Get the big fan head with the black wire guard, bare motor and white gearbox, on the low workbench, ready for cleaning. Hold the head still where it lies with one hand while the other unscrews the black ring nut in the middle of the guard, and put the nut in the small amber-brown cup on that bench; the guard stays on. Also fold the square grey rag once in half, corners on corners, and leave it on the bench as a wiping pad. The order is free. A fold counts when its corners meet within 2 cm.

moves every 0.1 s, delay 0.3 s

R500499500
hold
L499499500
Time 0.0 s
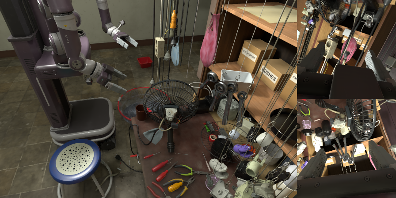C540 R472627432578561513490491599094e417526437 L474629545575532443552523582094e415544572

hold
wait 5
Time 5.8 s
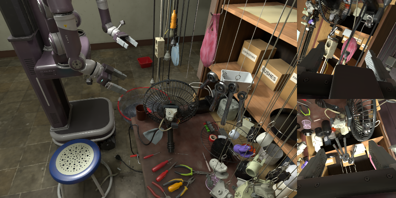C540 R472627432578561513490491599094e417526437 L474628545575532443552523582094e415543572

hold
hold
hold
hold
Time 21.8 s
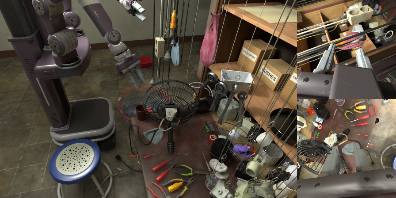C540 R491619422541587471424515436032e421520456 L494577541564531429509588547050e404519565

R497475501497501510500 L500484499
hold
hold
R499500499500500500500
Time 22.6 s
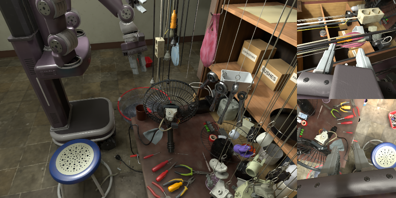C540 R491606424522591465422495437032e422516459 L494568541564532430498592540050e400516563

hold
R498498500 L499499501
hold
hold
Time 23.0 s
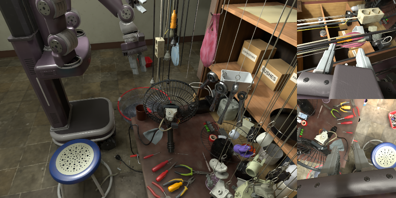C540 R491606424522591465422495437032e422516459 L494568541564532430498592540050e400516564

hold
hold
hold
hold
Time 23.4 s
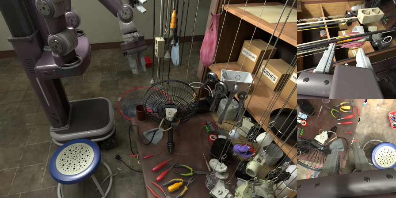C540 R490605424522591465422495437032e421516459 L494568541564532430498592540050e400516564

hold
hold
hold
hold
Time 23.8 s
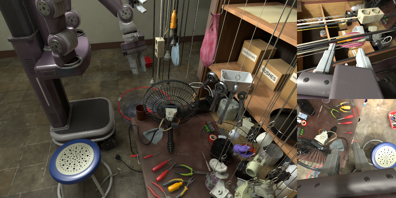C540 R490605423522591465422495437032e421516459 L494568541564532430498592540050e400516564

hold
hold
hold
hold
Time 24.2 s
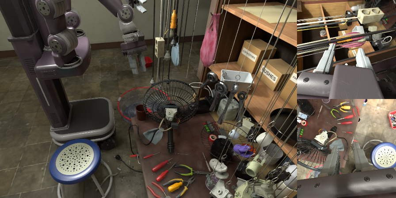C540 R490605423522591465422495437032e421516459 L494568541564532430498592540050e400516564

hold
hold
hold
hold
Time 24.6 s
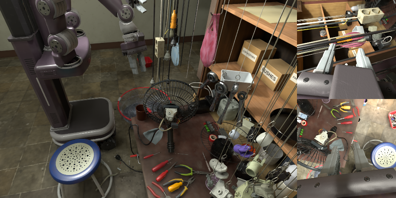C540 R490605423522591465422495437032e421516459 L494568541564532430498592540050e400516564

hold
hold
hold
hold
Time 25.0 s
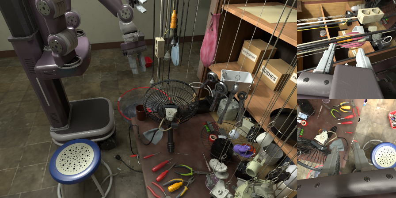C540 R490605423522591465422495437032e421516459 L494568541564532430498592540050e400516564

hold
hold
hold
hold
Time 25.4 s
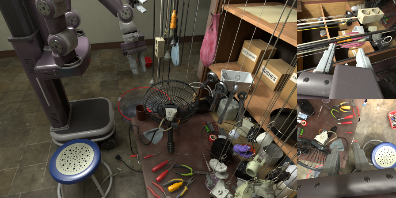C540 R490605423522591465422495437032e421516459 L494568541564532430498592540050e400516564

hold
hold
hold
hold
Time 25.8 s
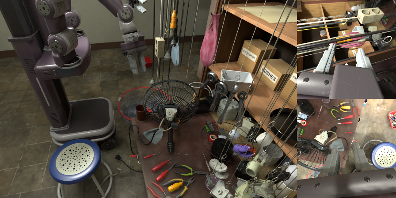C540 R490605423522591465422495437032e421516459 L494568541564532430498592540050e400516564

hold
hold
hold
hold
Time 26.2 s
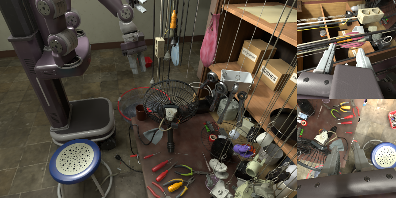C540 R490605423522591465422495437032e421516459 L494568541564532430498592540050e400516564

hold
hold
hold
hold
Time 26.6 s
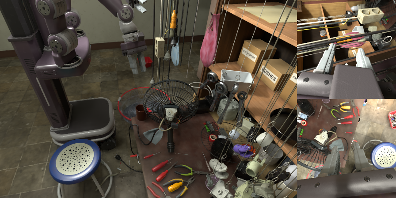C540 R490605423522591465422495437032e421516459 L494568541564532430498592540050e400516564

hold
hold
hold
hold
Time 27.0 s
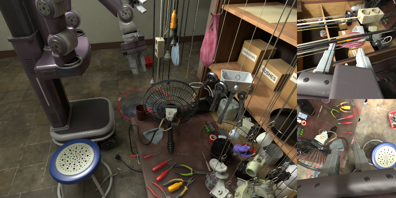C540 R490605423522591465422495437032e421516459 L494568541564532430498592540050e400516564

hold
hold
hold
hold
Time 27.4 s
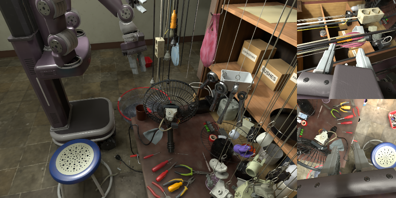C540 R490605423522591465422495437032e421516459 L494568541564532430498592540050e400516564

hold
hold
hold
hold
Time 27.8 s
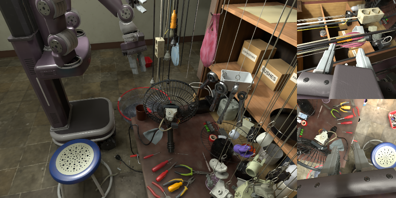C540 R490605423522591465422495437032e421516459 L494568541564532430498592540050e400516564

hold
hold
hold
hold
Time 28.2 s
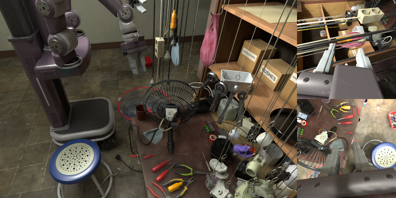C540 R490605423522591465422495437032e421516459 L494568541564532430498592540050e400516564

hold
hold
hold
hold
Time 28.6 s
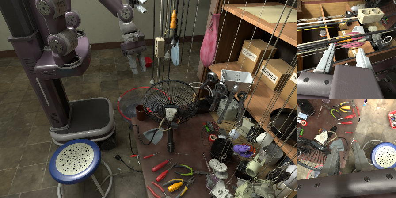C540 R490605423522591465422495437032e421516459 L494568541564532430498592540050e400516564

hold
hold
hold
hold
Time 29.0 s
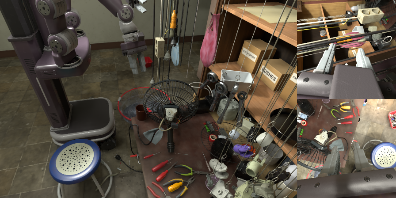C540 R490605423522591465422495437032e421516459 L494568541564532430498592540050e400516564

hold
hold
hold
hold
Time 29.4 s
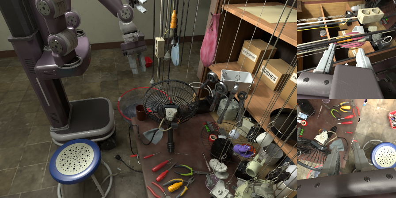C540 R490605423522591465422495437032e421516459 L494568541564532430498592540050e400516564

hold
hold
hold
hold
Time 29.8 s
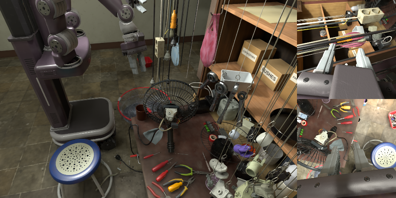C540 R490605423522591465422495437032e421516459 L494568541564532430498592540050e400516564

hold
hold
hold
hold
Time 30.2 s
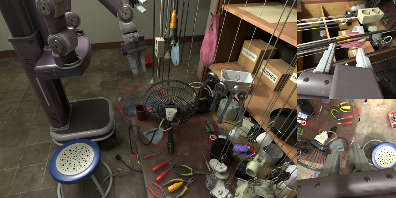C540 R490605423522591465422495437032e421516459 L494568541564532430498592540050e400516564

hold
hold
hold
hold
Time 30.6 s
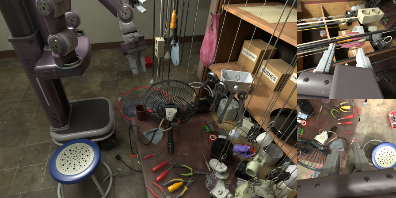C540 R490605423522591465422495437032e421516459 L494568541564532430498592540050e400516564

hold
R499501500 L499501500
R499504500e501505500 L499504500e500505500
R499508500e500509500 L499508500e500509500
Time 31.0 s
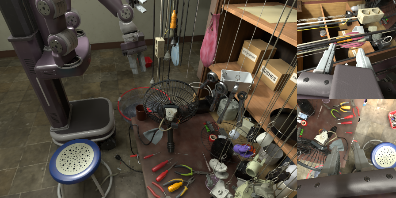C540 R490605423522591465422495437032e421516459 L494568541564532430498592540050e400516564

R499511500e500513500 L499511500e499512500
R500513500e500516500 L499513500e500515500
R500517500e500519500 L499517500e500518500
R499520501e500520500 L499520500e500520500
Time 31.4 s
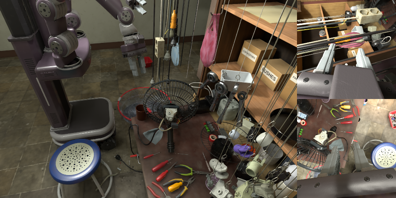C540 R490609423522591465422495437032e422519459 L494572541564532430498592540050e400519564

R499522500e501521500 L499523500e501521501
R499524500e502522499 L499524501e502522501
R499523500e502522500 L499523501e501522501
R499521501e501521500 L499521500e501521500
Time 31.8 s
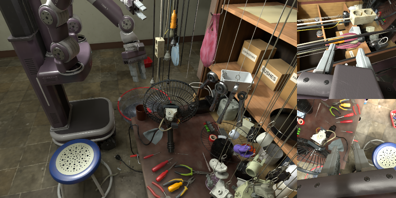C540 R490618423522591465422495437032e422528459 L494580541564532430498592540050e401527564

R499520500e500520500 L499520500e500520500
R499519500e500520500 L499520500e500521500
R499518500e500521500 L499518500e499521500
R500519500e500521500 L499518500e499520500
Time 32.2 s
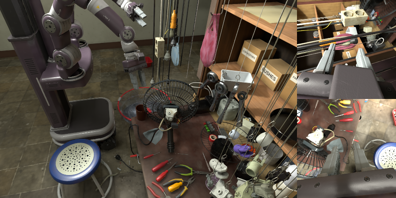C540 R490627423522591465422495437032e422537459 L494590541564532430498592540050e401536564

R500520500e501521500 L499520500e500521500
R499520500e500521500 L499520500e500521500
R499520501e500521500 L499520500e500521500
R499519501e500521500 L499520500e500521500
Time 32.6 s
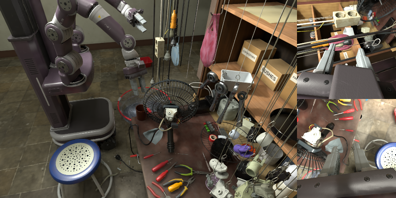C540 R491636423522591465422495437032e422546458 L494599541564532430498592540050e401545564

R499519500e500521500 L499520500e500521500
R499521500e500521500 L499521500e501521500
R499521500e501521500 L499520501e501521500
R500520500e500521500 L499520501e500521500
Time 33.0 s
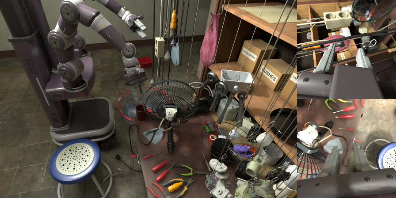C540 R490645424522591465422495437032e422554459 L494608541564532430498592540050e401554564

R500519500e500521500 L499519500e500521500
R499519500e500521500 L499519500e500521500
R499519500e499520500 L499519500e500521500
R499519500e500521500 L499519500e500521500
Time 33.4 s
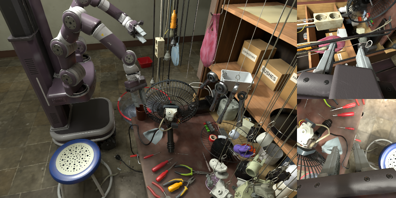C540 R490654423522591465422495437032e422564459 L494617541564532430498592540050e401563564

R499521500e500521500 L499521500e501521500
R499520500e500521500 L499521500e501521500
R500519500e500521500 L499520500e501521500
R500518500e500520500 L499518500e500521500
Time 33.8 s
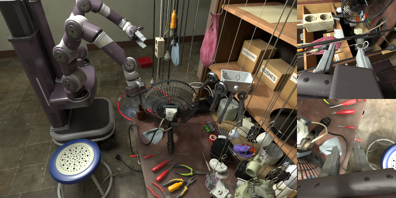C540 R490663423522591465422495437032e422572459 L494626541564532430498592540050e401572564

R499519501e500520500 L500518500e500520500
R499520501e500520500 L500520500e501520500
R499519500e500520500 L499520500e501520500
R499518500e500520500 L499518501e500520500
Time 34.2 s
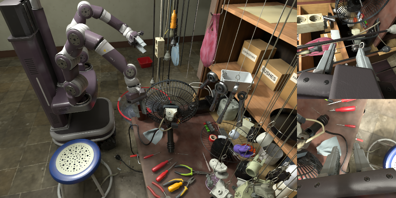C540 R490671423522591465422495437032e422581459 L494634541564532430498592540050e401581564

R500519500e500520500 L499518501e500520500
R500520500e501521500 L499520500e500521500
R499520500e500521500 L499520500e500521500
R499520500e500521500 L499520500e501521500
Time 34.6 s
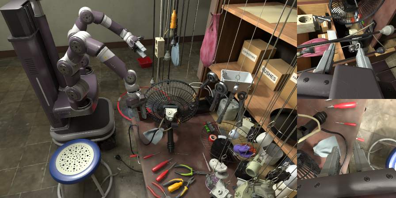C540 R490680424522591465422495437032e422589459 L494643541564532430498592540050e401589564

R499519500e500520500 L499519500e500520500
R500518500e500520500 L500519500e500520500
R500519500e500520500 L500519500e501521500
R500520500e500521500 L499520500e500521500
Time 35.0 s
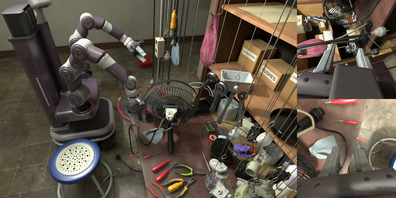C540 R490689423522591465422495437032e422598459 L494652541564532430498592540050e401598564

R499520500e500521500 L499520500e500521500
R499519500e500520500 L499519500e500521500
R499517500e499519500 L499517500e500520500
R500514500e498519501 L499514500e499518500
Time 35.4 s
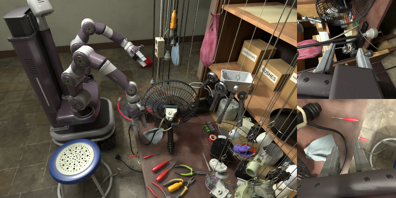C540 R490697423522591465422495437032e422607459 L494660541564532430498592540050e401607564

R500511500e498516501 L500511500e498516500
R499508500e499511500 L500508500e499511500
R499504500e500505500 L499504500e500506500
hold
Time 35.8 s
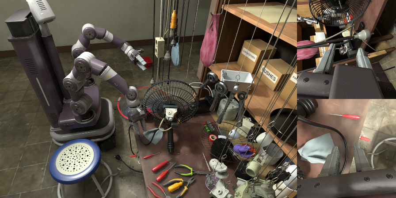C540 R490704423522591465422495437032e422615459 L494667541564532430498592540050e400614564

hold
hold
R508508506501497499500
R517515511502494498500
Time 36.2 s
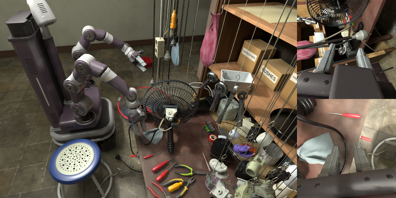C540 R490705423522591465422495437032e421616459 L494668541564532430498592540050e400616563

R521519513502493498500
R520517512502493497500
R512510507502496498500
R504503503
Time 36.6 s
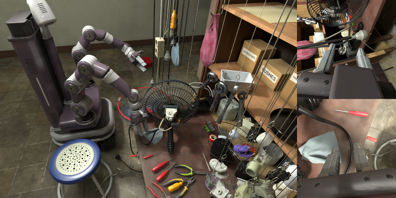C540 R496710427526591469426497432032e427618458 L494668541564532430498592540050e400616563

hold
hold
hold
hold
